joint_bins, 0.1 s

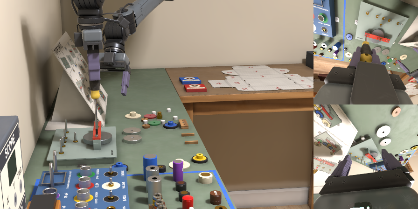R joints 4 -5 -53 68 -15 -42 -5, 303 202 127, 16 52 -84, -95 30 1, 90. L joints 57 74 -97 101 -54 -15 118, 334 446 235, -1 0 -100, 9 -100 0, 31. Torso joints 715. Base. Camera 267 1793 526, -7 -96 -27, -100 8 -2

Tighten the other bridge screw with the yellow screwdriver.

128 128 128 128 128 128 128 245 125 128 130 128 128 128 148 1 128 128 128 128
